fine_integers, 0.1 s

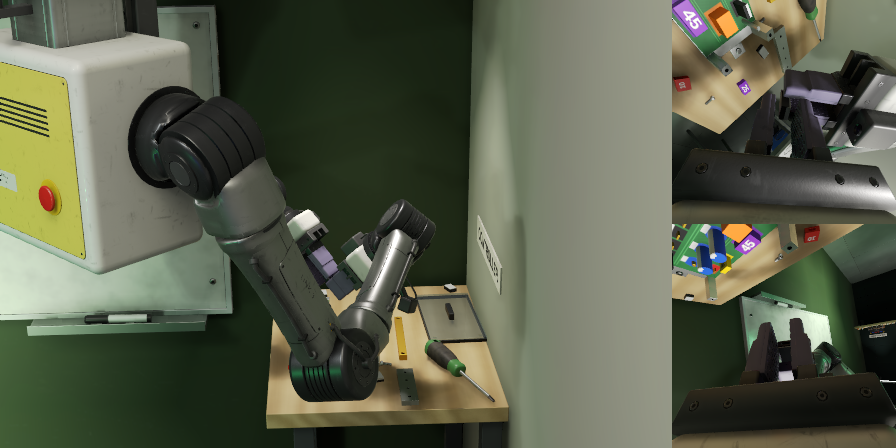R 450 -48 152, -19 68 -71, -96 -27 1, 15. L 436 -20 170, 18 -68 -71, 19 -68 71, 20. Base. Camera -758 -1237 884, 67 66 -34, 70 -72 -2
45046,-4775,15190,-20251,15428,8387,1522,43614,-2041,16981,23353,3207,1230,1990,0,0,0

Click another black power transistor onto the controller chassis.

45043,-4778,15193,-20250,15430,8392,936,43646,-2052,16993,23357,3216,1238,0,9,-2,-3
